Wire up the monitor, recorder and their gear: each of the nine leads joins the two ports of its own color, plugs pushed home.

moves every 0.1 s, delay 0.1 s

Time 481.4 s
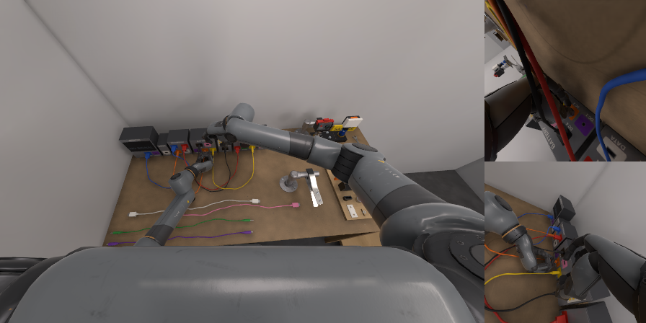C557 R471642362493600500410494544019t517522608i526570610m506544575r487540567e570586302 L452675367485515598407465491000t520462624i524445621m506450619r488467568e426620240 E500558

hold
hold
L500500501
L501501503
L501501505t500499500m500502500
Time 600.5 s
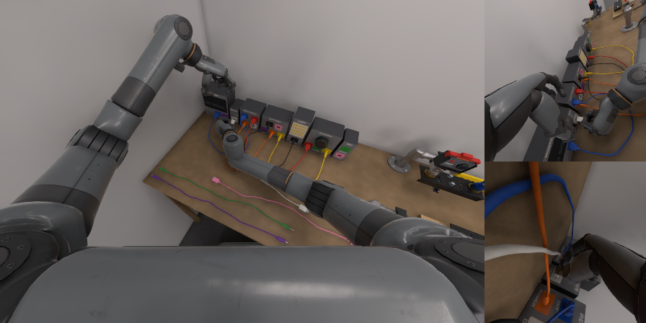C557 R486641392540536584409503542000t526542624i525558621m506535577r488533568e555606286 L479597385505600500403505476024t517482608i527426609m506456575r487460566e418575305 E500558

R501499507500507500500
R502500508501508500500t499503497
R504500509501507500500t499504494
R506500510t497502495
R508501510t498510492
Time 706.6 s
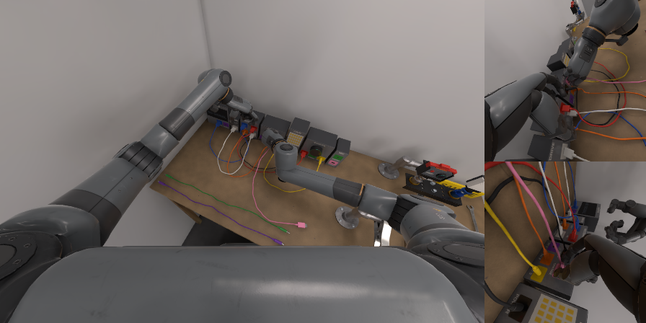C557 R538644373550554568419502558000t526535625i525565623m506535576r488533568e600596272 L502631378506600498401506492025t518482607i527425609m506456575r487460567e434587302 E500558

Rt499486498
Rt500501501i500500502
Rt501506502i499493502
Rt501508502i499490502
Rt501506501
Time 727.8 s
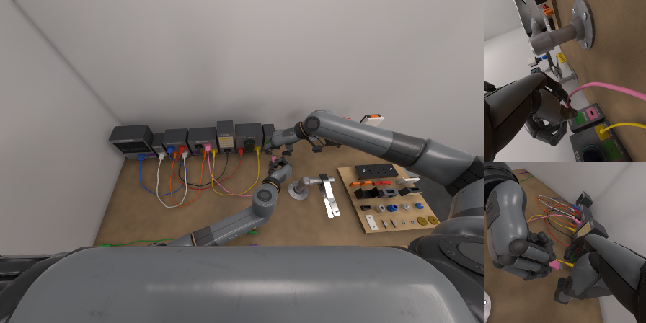C557 R537639349495600500402495517026t518516608i526574609m506543570r487542562e613568279 L535643337484533593402503482000t525467625i525438623m506465577r488467568e441622248 E500558

R537471510499516501500r500499504 L500501501
R526476506499518501500 L500504506499499501500
R515484502499516501500m500500501 L499508513498498501500
R506491501499510501500r500500501 L498515525497497501500
R502497501500505500500 L497521534496497501500
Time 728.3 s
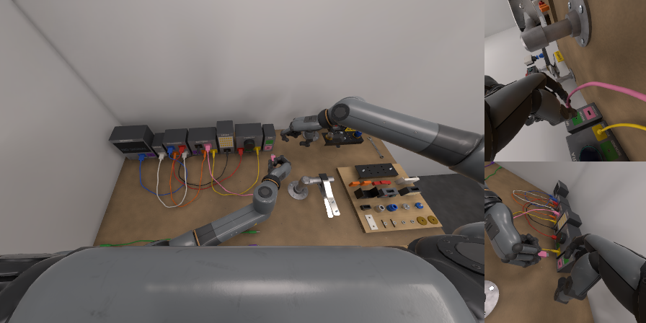C557 R551627353493600500410494543026t517517608i527575609m506544574r487540566e620558271 L535646342482535592402502480000t525467625i525438623m506465577r488467568e442622250 E500558

L498521534496498501500
L498518528498498501500
R499501499 L498512516499499500500
R499501499 L499505506
L500502502
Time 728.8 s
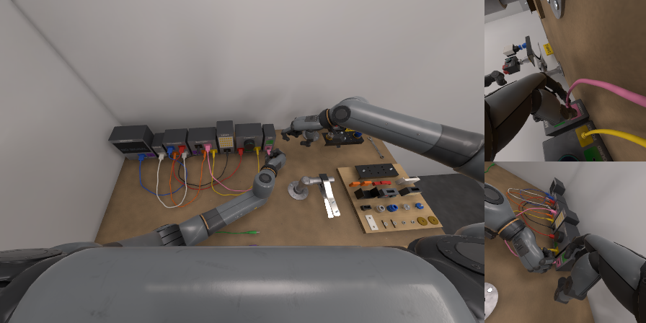C557 R551627353493600500411494545025t517518608i527575609m506544575r487540567e620557270 L534656355478539590403499476000t525467625i525438623m506465577r488467568e448619259 E500558

hold
hold
hold
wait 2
L499500498
hold
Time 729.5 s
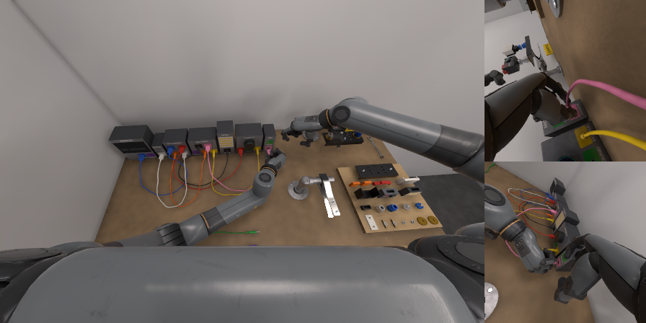C557 R551627353493600501411494545025t517518608i527575609m506544575r487540567e620557270 L534656356478539590403499477000t525467625i525438623m506465577r488467568e449619260 E500558

hold
hold
L500500501500501500500
L500501502501503500500
L499501503501504500500
L499501503501504500500
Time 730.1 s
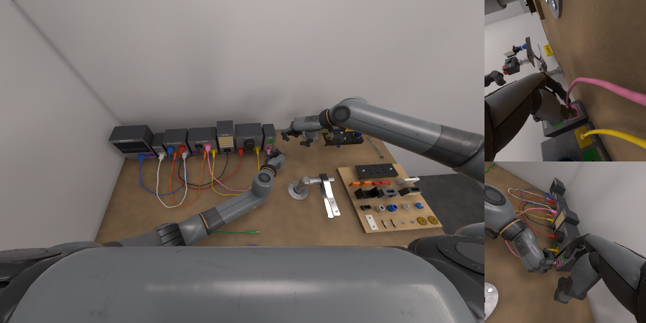C557 R551627353493600501411494545025t517518608i527575609m506544575r487540567e620557270 L534656356480538590402499479000t525467625i525438623m506465577r488467568e448619260 E500558

L500501503
L500501503500501500500
L500500504500501500500
L499500504
L499500503
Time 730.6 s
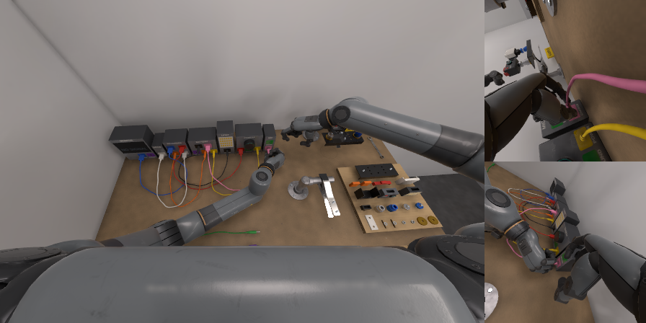C557 R551627353493600501411494545025t517518608i527575609m506544575r487540567e620557270 L534657358484537591401499483000t525467625i525438623m506465577r488467568e446618262 E500558

L500499504
L500499503
hold
hold
hold
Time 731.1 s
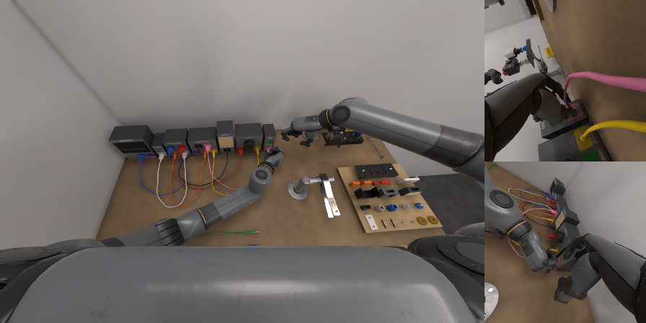C557 R551627353493600501411494545025t517518608i527575609m506544575r487540567e620557270 L534657359484537591401499483000t525467625i525438623m506465577r488467568e447618263 E500558

hold
hold
hold
hold
hold
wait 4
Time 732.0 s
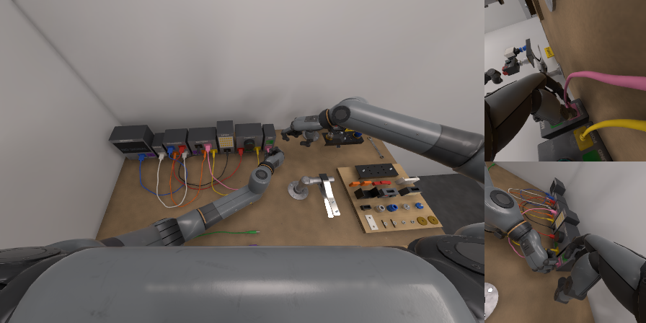C557 R551627353493600501411494545025t517518608i527575609m506544575r487540567e620557270 L534657359484537591401499483000t525467625i525438623m506465577r488467568e447618263 E500558

hold
hold
L500500502
L499500503
L499500504
L498501506
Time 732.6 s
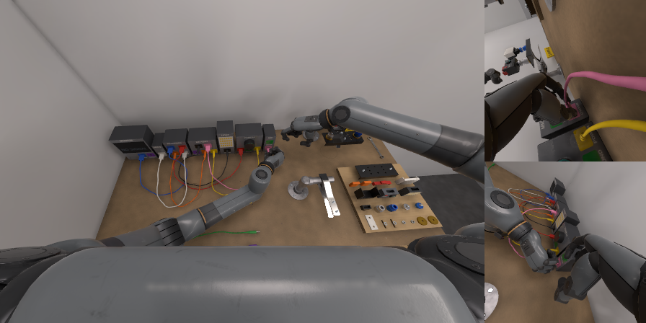C557 R551627353493600501411494545025t517518608i527575609m506544575r487540567e620557270 L534657359484537591401499483000t525467625i525438623m506465577r488467568e447618263 E500558

L498501507
L497500508
L497500510
L497500511
L497500511
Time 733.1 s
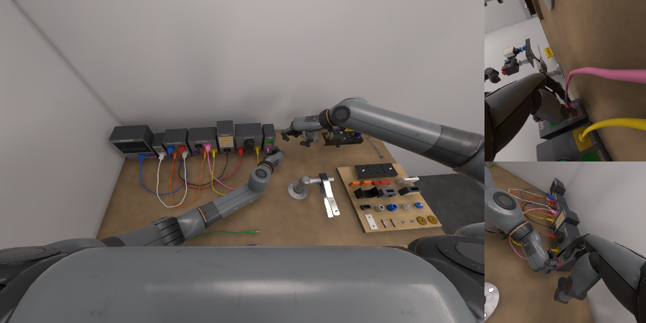C557 R551626353493600501411494545025t517518608i527575609m506544575r487540567e620557271 L533657360484538591401499483000t526467625i525438623m506465577r488467568e447618265 E500558

L497499511
L497499512
R500501502499500500500
hold
hold
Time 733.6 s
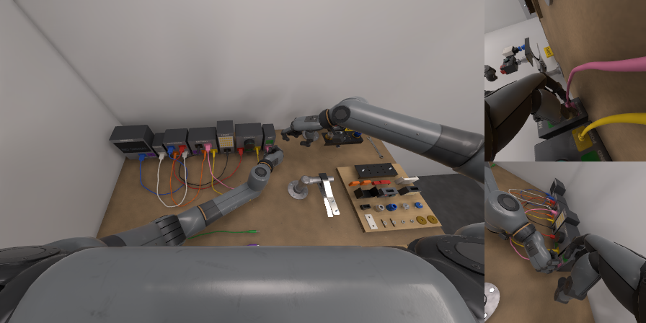C557 R551626354493600500411494545025t517518608i527575609m506544575r487540567e620557271 L533657362485538591401499484000t527467625i525438623m506465577r488467568e447618266 E500558

hold
L498500507
L499500504
L499500502
L499500500
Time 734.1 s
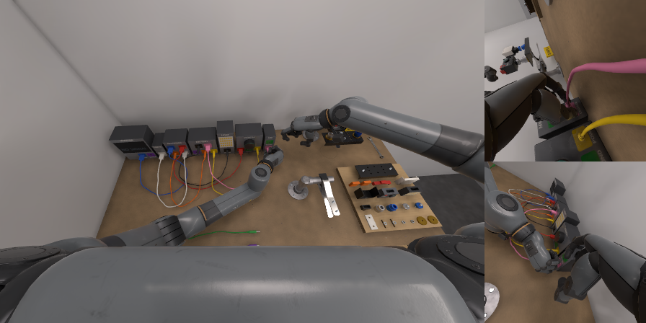C557 R551627353493600500411494545025t517518608i527575609m506544575r487540567e620557270 L533657361484538591401499483000t527467625i525438623m506465577r488467568e447618265 E500558

L499500500
hold
hold
Lt499513499i501491499
Lt498521498i501490499
Lt498520497i501490498
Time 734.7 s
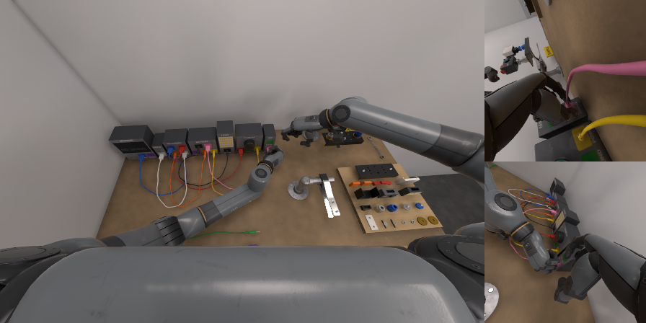C557 R551627353493600500411494545025t517518608i527575609m506544575r487540567e620557270 L533657361484537591401499483002t526469624i525435622m506465577r488467568e447618264 E500558

Lt499514499i501492500
Lt500497501i500500502
Lt501491502i499505503
Lt501489501
hold
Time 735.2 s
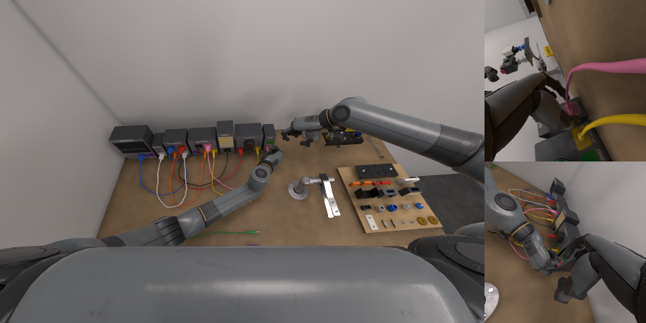C557 R551627353493600500411494545025t517518608i527575609m506544575r487540567e620557270 L533657361484537591401499483016t525480624i526430624m506465577r488467568e447618264 E500558

Li500501501
hold
hold
R497502493500504500500t500505500i500495500e502493497 L501498494
R493505486500508500500 L501494487
R489507477500513500500t500505500i500495500 L501488479
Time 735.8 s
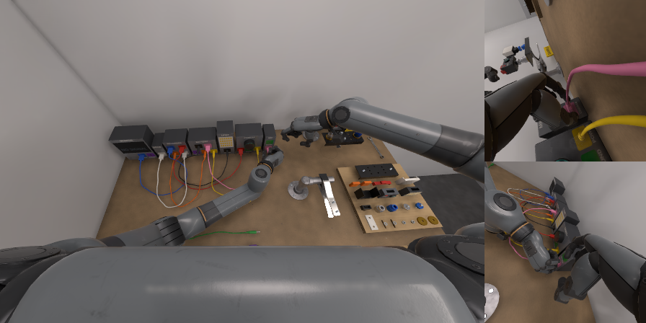C558 R551627352493600500412494547024t517518608i526574609m506544575r487540567e621556269 L533657360484537591401499483010t526475624i525432625m506465577r488467568e447618263 E500558

R485510469500517500500i500495500 L502483473
R482511465500519500500i500495500e507509476 L501478472
R480511464500520500500t500502500e505528471 L497473475500500501500
R480512464501521500500t500503500e502536470 L493470477
R479517458500524500500t500503500 L483465481502500500500
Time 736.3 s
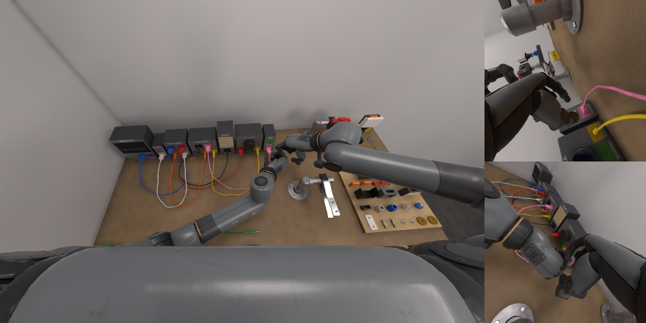C557 R542632337494600502431494572015t517524608i526566608m506544575r487540567e624559258 L533647347484537591401499483010t526475624i525432625m506465577r488467568e442621254 E500558

R477521452499527500500t500500499i500499500 L470462485503501500500
R476529445498529499500t501504498i500495498m500499503r500500498 L463454492503500498500
R500500501500499500500t500499500i500499500m500498506r500499500 L500500501500500499500
R511502516498490498500m500496505r500500501 L513506509497497498500
Ri500495499m500497503r500500501
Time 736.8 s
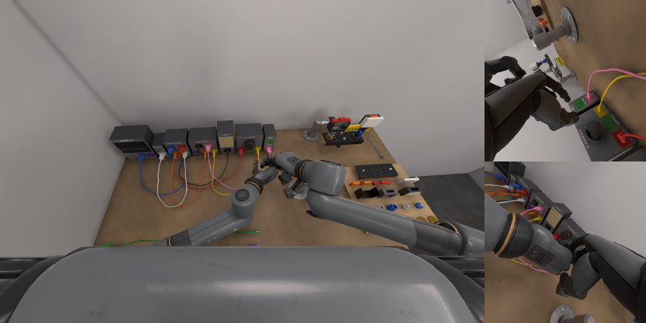C557 R534631323492599507456490589015t518527607i526571610m506545573r487540566e624575248 L524639338490524597401494492010t526475624i525432625m506465577r487466570e430621247 E500558

Rm500499502
R500500498
Ri500499498m500499503
R502499501e502495501 L495500500
R505496504 L492502502
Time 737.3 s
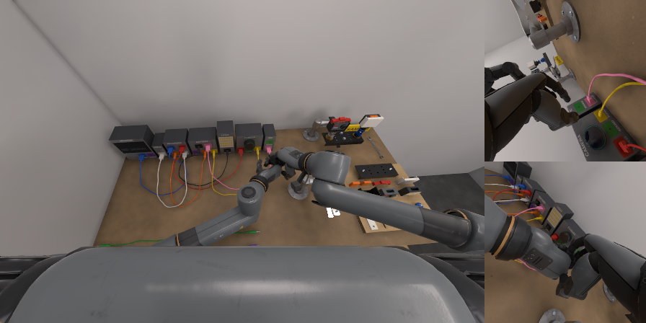C557 R534631325493599507453490588014t517525608i526567610m506544573r487540567e623573249 L525640338488528595401494489010t526475624i525432625m506465577r488466570e432621247 E500558

R506492506i500499497m500499503 L487503501
R503487507501501500500e496514492 L481505497
R504483510502501499500i500495496e481554471 L477507496
R508481513504502499500i500493495e459579460 L478509495
R515482513i499491494m500501499e441578459 L478511496
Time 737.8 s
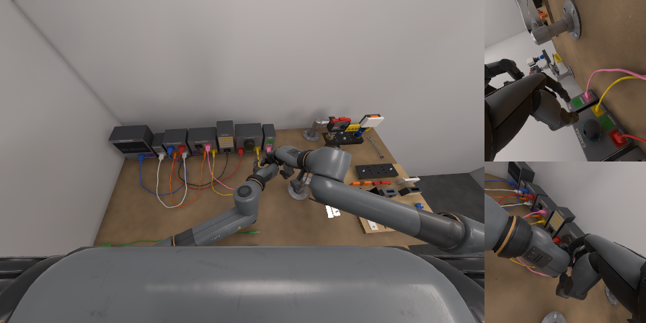C557 R531628324491600505451492587017t517525608i526573612m506543577r487540567e619583244 L521638337485532594401494486010t526475624i525432625m506465577r487465571e429621245 E500558

R520482514i499490493m500501498e442558470 L477513496
R500501501500500500500i499488491e509491505 L501500501500500500500
Ri499487490 L502500502
Ri499491493
hold
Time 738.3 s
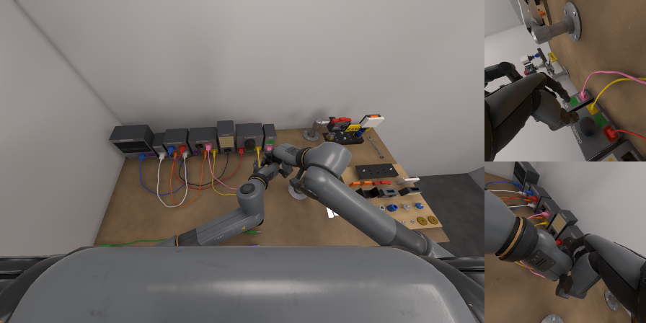C557 R530627324492600504448492585014t517525608i526567607m506544574r487540567e609598238 L520638336480536591402490482010t525475624i525432625m506465577r488467569e431621245 E500558

Rm500500501
R501499501t500494500i500501498
R502499503t500493500i500504499
R502498504i501505500
R501496505i500504500
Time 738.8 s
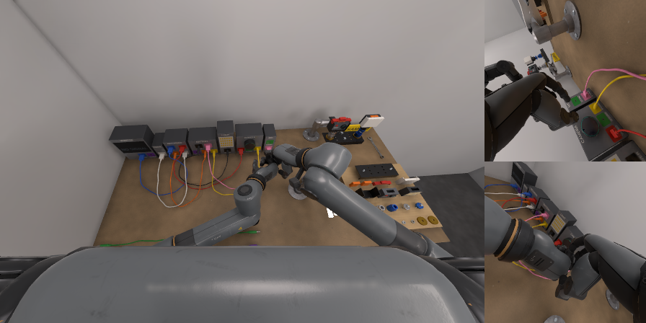C557 R530627323491600504450492586019t517521608i526569606m506544575r487540567e608599237 L520637336482534592402492484010t526475624i525432625m506465577r488467568e429621245 E500558

R500494505i500504501
R500494505i500503501
R500495504i500503502
R501495504
R501495503e496504502
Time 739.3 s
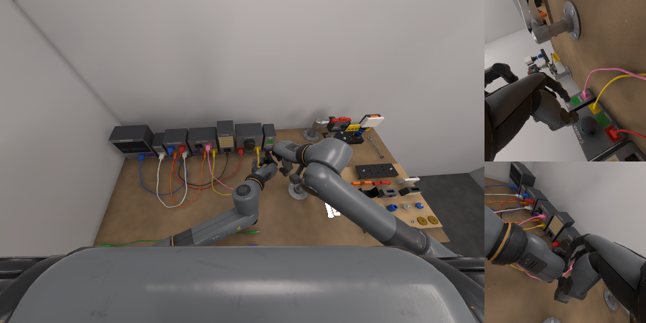C557 R530624325491600505450492586025t517518608i527574607m506544575r487540567e608599240 L520638336483534593401493485010t526475624i525432625m506465577r488467568e428621245 E500558

R500495503i500500501e491510500
R499495502e488512499
R500495502e487512498
R500495502e487511499
R500495502e488511500
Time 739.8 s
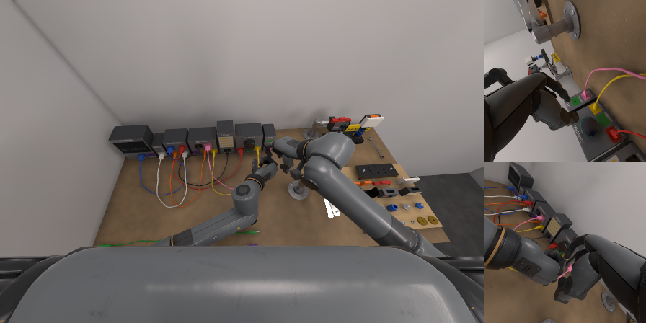C557 R530622327491599504450492586025t517518608i527575609m506544575r487540567e604603240 L520638337484533593401493485010t526475624i525432625m506465577r488467568e428621245 E500558

R500494503e488510501
R500494502e488509501
R500495502e489509500
R500497501e492506500
hold
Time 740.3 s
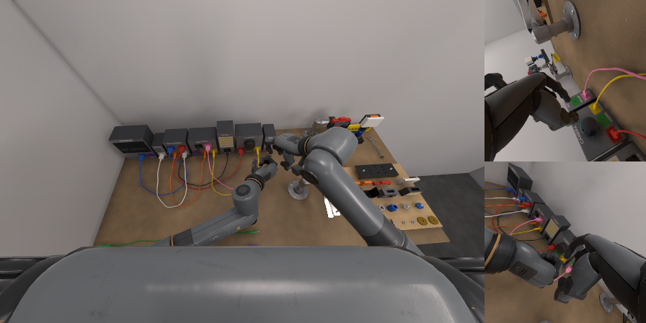C557 R530619328491599504450492586025t517518608i527575609m506544575r487540567e597609240 L519638337484533593401493485010t526475624i525432625m506465577r488467568e428621245 E500558

hold
L493499499501500500500
L484497498502501499500
L471495497504501499500
L458493496505501499500
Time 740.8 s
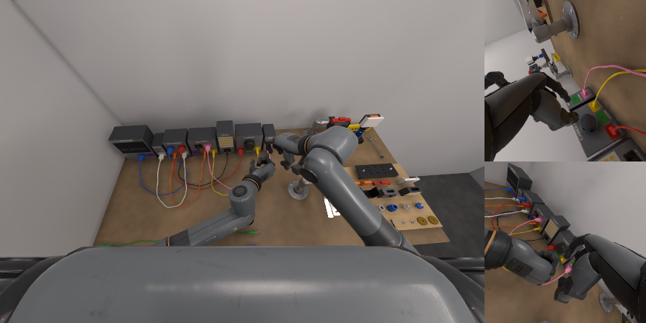C557 R530619328491599504450492586025t517518608i527575609m506544575r487540567e596609240 L516638336484532593401494485010t526475624i525432625m506465577r488467568e425620243 E500558

L449494495506501499500
L447494495507501499500
L452495495507502499500
L457496496506502499500
L461498496506501499500e473479485
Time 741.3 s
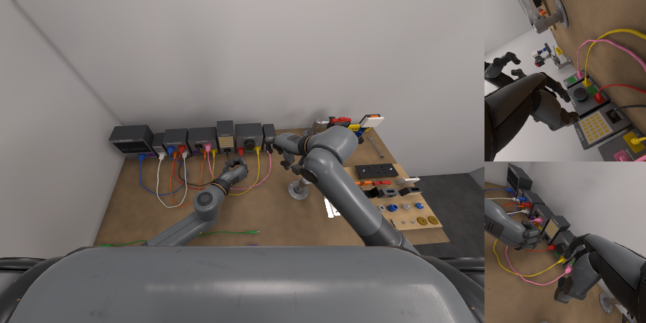C557 R530618328491600504450492586025t517518608i527575609m506544575r487540567e596609240 L490634334487523597401497488010t525475624i525432625m506465577r488467568e406612229 E500558

L465500496505501499500e460471508
L472500498504501499500
L483500500
L494500500501500499500
hold
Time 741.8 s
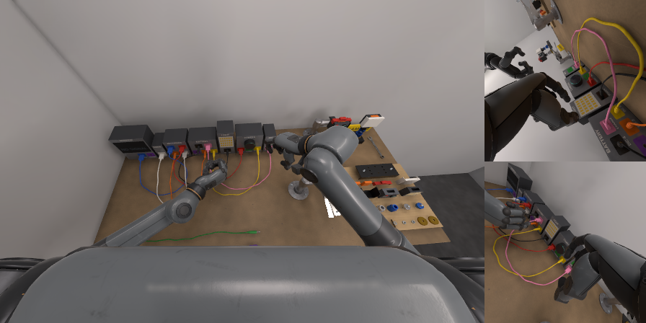C557 R530618328491600504450492586025t517518608i527575609m506544575r487540567e597609240 L474634332489516598401499489010t526475624i525432625m506465577r488467568e391599229 E500558

hold
hold
hold
hold
L500500500t495499500m500501508
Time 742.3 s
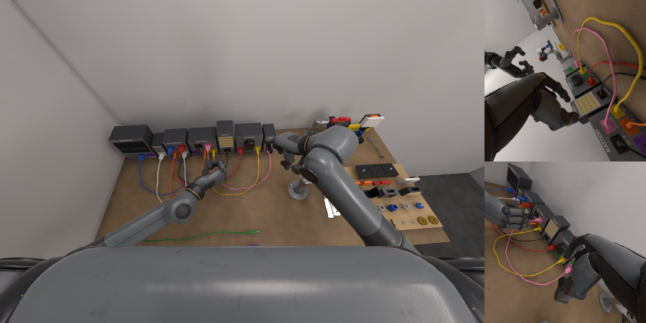C557 R530618328491600504450492586025t517518608i527575609m506544575r487540567e596609240 L473634332489516598401499489010t526475624i525432625m506465577r488467568e390598230 E500558

Lm500496513
Lm500494514
Lm500495512
Lt499500500m500498509
Lm500499507
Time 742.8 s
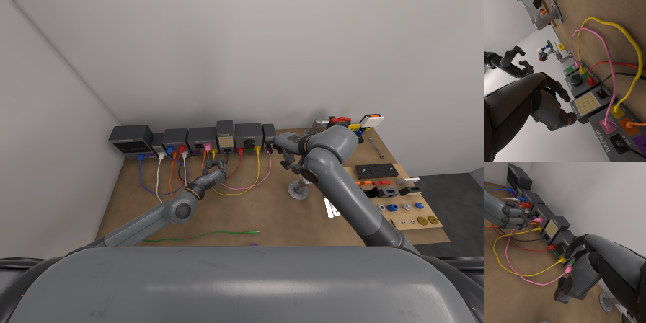C557 R530618328491600504450492586025t517518608i527575609m506544575r487540567e596609240 L473634332489516598401499489011t521474624i525432625m506460592r488467568e389598230 E500558

Lm500499507
Lm500499507
Lm500499507
Lm500498507
Lm500498507
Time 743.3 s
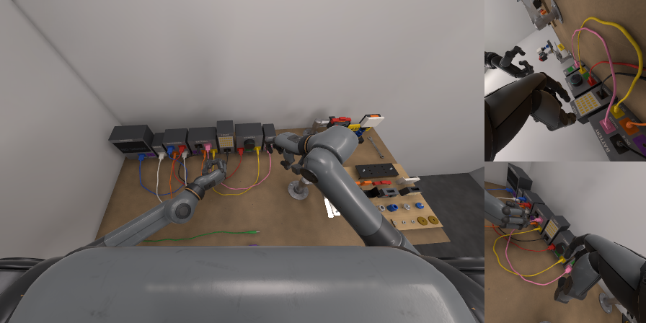C557 R530618328491600504450492586025t517518608i527575609m506544575r487540567e596609240 L473634332489516598401499489012t520474624i525432625m506459604r488467568e389598230 E500558

Lm500497507
Lm500497506
R499506503500502500500 Lm500498504
R495520509499506499500
R491535514499510498500e488507502
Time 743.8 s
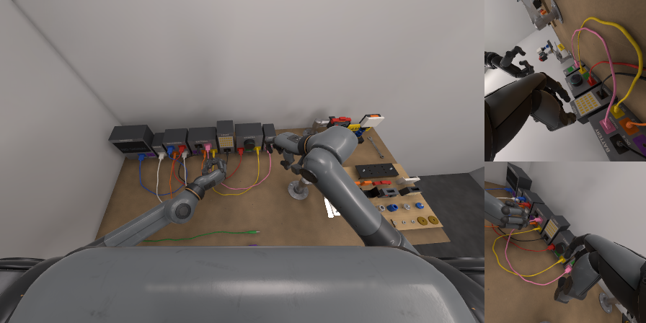C557 R530619329491600504451492587025t517518608i527575609m506544575r487540567e596610240 L473634332489516598401499489014t520474624i525432625m506455614r488467568e389598230 E500558

R487541514500510498500e487508501
R487534509501508498500e488507501
R491520503
R497507500
R500501500500500500500
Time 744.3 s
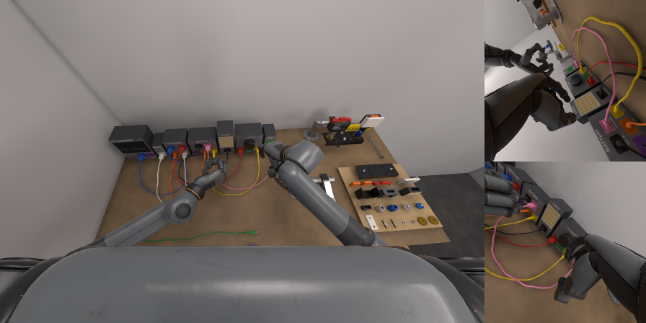C557 R525636334495600505464494593025t517518608i527575609m506544575r487540567e590613241 L473634332489516598401499489014t520474624i525432625m506455615r488467568e390598229 E500558

hold
hold
B498500497
B491500485
B481501468
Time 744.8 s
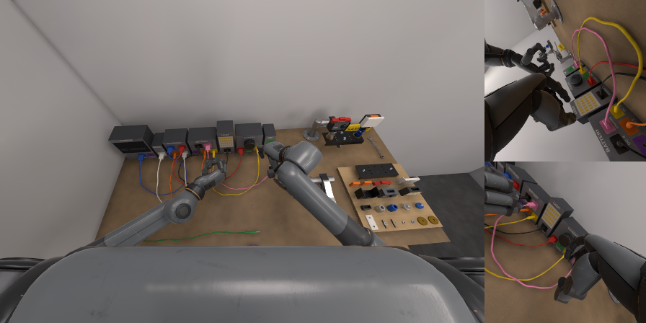C558 R524637334495600504464494593025t517518608i527575609m506544575r487540567e590613241 L473634332489516598401499489014t520474624i525432625m506455615r488467568e390598229 E500558

B472501450
R502498495 L502498496 B465502440
B461502435
R501499499 L500499499 B461502435
B464502441
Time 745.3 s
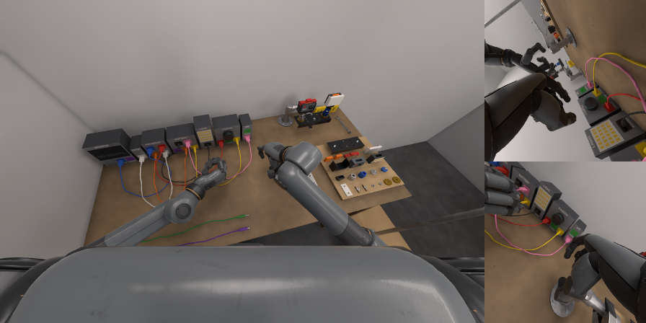C557 R524637334495600504464494593025t517518608i527575609m506544575r487540567e589613241 L473634332489516598401499489014t520474624i525432625m506455615r488467568e389598230 E500558

B470502451
R499501501 B479501466
R499501502 B489500484
R498501503 L498502502
L498502503
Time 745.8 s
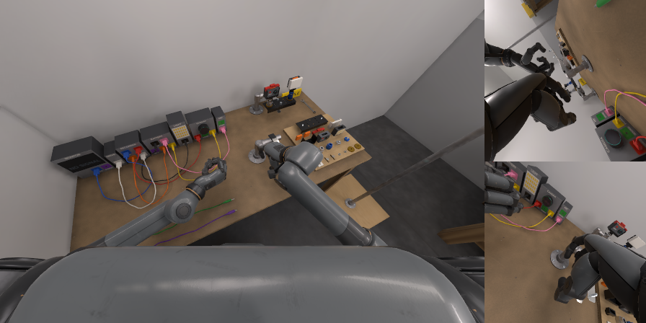C557 R525636334495600505464493593025t517518608i527575609m506544575r487540567e590613242 L473634333489515598401499489014t520474624i525432625m506455615r488467568e389599231 E500558

hold
hold
hold
R494501494500502500500t500504500i500497500 L498498499 B500500500
R486504490500506500500t500505500i499491500 L495498500500499500500
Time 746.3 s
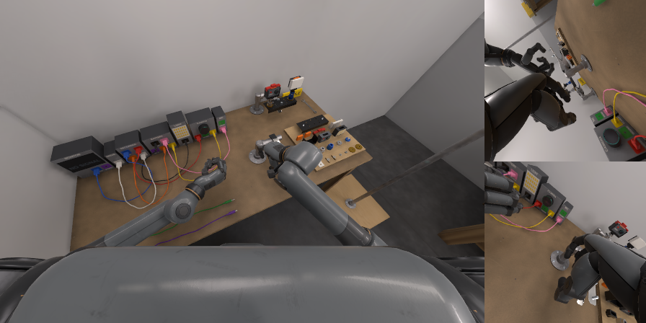C557 R524637334495600505464494593025t517518608i527575609m506544575r487540567e590613241 L473634332489516598401499489014t520474624i525432625m506455615r488467568e389598230 E500558

R475507482500510500500i499493500 L490497501500498500500
R465510472500514500500i500495500 L485495500500497500500
R458511466500517500500i500496500 L480493499500496500500
R456511465500518500500t500501500 L476494499500495500500
R455512465500519500500t500503500i500498500e460508483 L472497500500494500500
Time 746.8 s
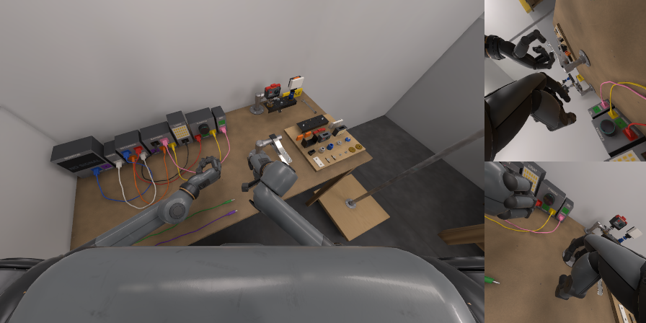C557 R509641322496600505484494599016t517523608i526567609m506544575r487540567e576619233 L467632332485516598401499485014t520474624i525432625m506455615r488467568e387595227 E500558

R457515467500518500500t500504500e468505493 L470501500500493500500
R466523474500514499500t500501499i500498499m500500499e481503502 L474503500501494500500
R476531481500510500500t500504498i499495498m500500497r500500498e488501501 L479504501501495500500
R487534489500506500500t500500499i500499500m500501500r500500499 L484505501
R495531496t500504499i500497499m500500499r500500499 L489504500500498501500
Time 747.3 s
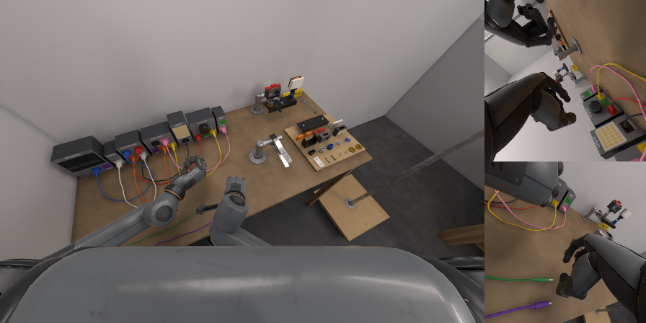C557 R489652306498600507514493599011t518526607i525563608m506544574r487540567e561622229 L452633332474516595403499474014t520474624i525432625m506455615r488467568e383588224 E500558

R499520499t499500501i500503501m500500502r500500501 L494502500
R501509500499500501500t500500501 L498501500500499500500
R501503500m500500501 L500501500
hold
L500500500
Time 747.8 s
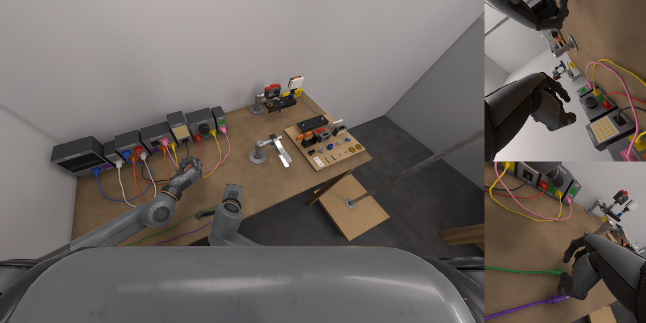C557 R488661305498600506515494599010t517528608i526564609m506544575r487540567e561622228 L448634332472515595404499472014t520474624i525432625m506455615r488467568e382587224 E500558

hold
R500500500
R500504501
R501509501501501499500
R501511501
R500511500
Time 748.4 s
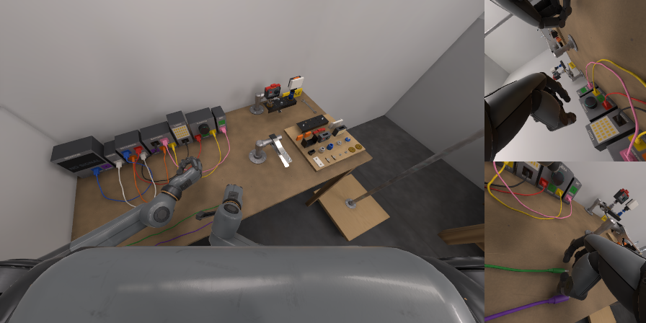C557 R488664305499600507516493598010t517528608i526564609m506544575r487540567e561622229 L448634332472515595404499472014t520474624i525432625m506455615r488467568e382587224 E500558

R500507500
hold
hold
hold
hold
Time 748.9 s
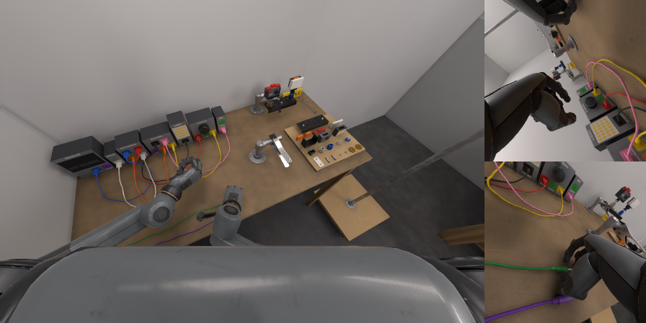C557 R488666306499600507516493598010t517528608i526564609m506544575r487540567e561622229 L448634332472515595404499472014t520474624i525432625m506455615r488467568e382587224 E500558

R500502500
R500504500
R500500500
hold
hold
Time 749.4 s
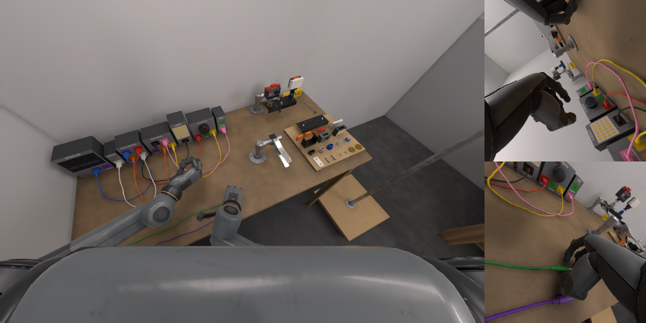C557 R488667306499600507516493598010t517528607i526564609m506544575r487540567e561622229 L448634332472515595404499472014t520474624i525432625m506455615r488467568e382587224 E500558

hold
hold
hold
hold
Rt500502500i500499500
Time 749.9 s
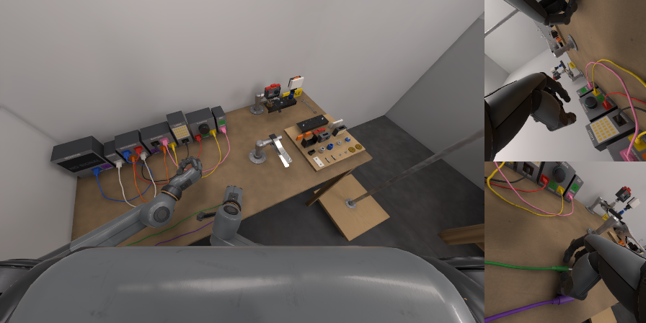C557 R488667306499600507516493598010t517528607i526564609m506544575r487540567e561622229 L448634332472515595404499472014t520474624i525432625m506455615r488467568e382587224 E500558

Rt500505500i500495500
hold
Ri500495500
Ri500495500
Ri500495500
